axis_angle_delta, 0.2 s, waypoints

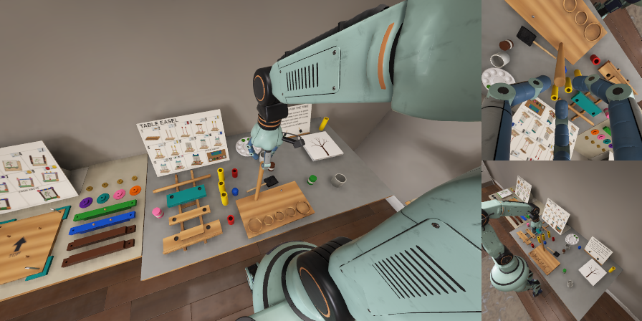R 333 19 1139, 0 -1 -100, -27 96 -1, 32, tips 0 -24 147, 20 12 146, -21 12 147. Base. Head -17 53. Camera 40 188 1562, 58 -18 -79, -30 -96 0

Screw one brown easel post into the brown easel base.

position: 0.0 0.0 0.0; rotation: 0.89 0.30 -0.35 0.3; gripper: 3.2; thumb: 0.0 0.0 0.0; index: 0.0 0.0 0.0; middle: 0.0 0.0 0.0
base: 0.0 0.0 0.0
head: 0.1 0.0
